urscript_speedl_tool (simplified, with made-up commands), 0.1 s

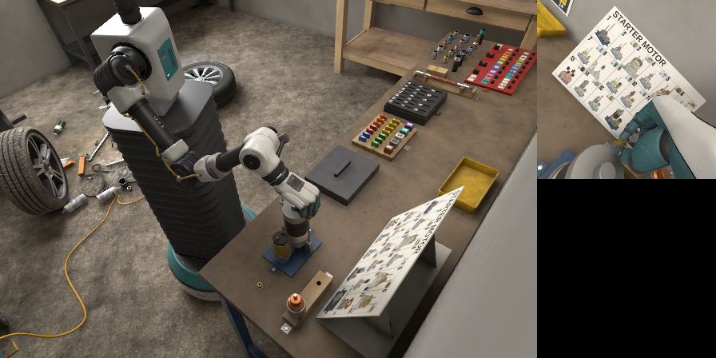R 34 767 579, 10 99 -6, 88 -12 -47, 1, tips 15 34 124, 16 57 126, 7 44 64, -10 42 56, -22 42 51. Base. Camera 970, -7 73 68, 100 10 0

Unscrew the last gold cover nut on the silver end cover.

speedl(in_tool([0.000, 0.000, 0.000, -0.08, 0.08, -1.89]), a=5)
rq_move(255)
set_thumb([0.000, 0.000, 0.000])
set_index([0.000, 0.000, 0.000])
set_middle([0.000, 0.000, 0.000])
set_ring([0.006, 0.011, -0.003])
set_little([0.000, 0.000, 0.000])
set_base([0.000, 0.000, 0.00])
